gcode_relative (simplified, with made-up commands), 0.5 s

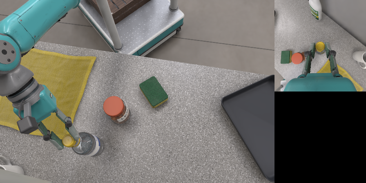R 954 -666 1149, 64 -6 -77, -9 -100 0, 30. Camera 1139 -523 1664, -31 11 -94, 59 80 -11

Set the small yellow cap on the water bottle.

G91 G1 X-1.0 Y2.0 Z-4.3 A0.0 B0.0 C0.0 S20.0
